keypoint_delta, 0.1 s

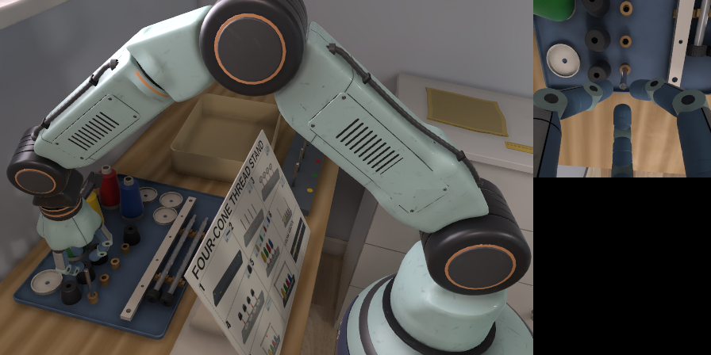R -268 616 517, -1 98 18, 74 13 -66, 19, tips 0 -18 147, 14 8 147, -15 9 146. Base. Camera 751, 6 61 79, 99 -10 0

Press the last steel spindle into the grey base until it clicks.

R500501510498504485501501475t500500500i501501500m500500500 B500500500
